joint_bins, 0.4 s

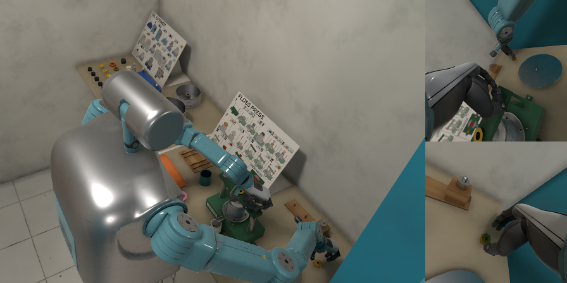R joints 62 32 -79 56 32 -50 72, 623 -327 53, 0 0 -100, 89 -45 0, 44, tips 15 17 124, 24 76 125, 7 77 125. L joints 65 4 -79 93 30 -76 55, 457 -105 192, 0 -1 -100, -87 50 -1, 8, tips 18 -30 107, 18 -62 107, 6 -45 64. Torso joints 364. Base. Camera -200 -653 1264, 45 58 -68, 84 -53 10

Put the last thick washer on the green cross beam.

128 128 128 128 128 128 128 117 128 128 128 128 128 128 128 128 128 128 128 128 128 128 127 128 11 128 127 128 129 129 128 128 128 128 128 128 128 128
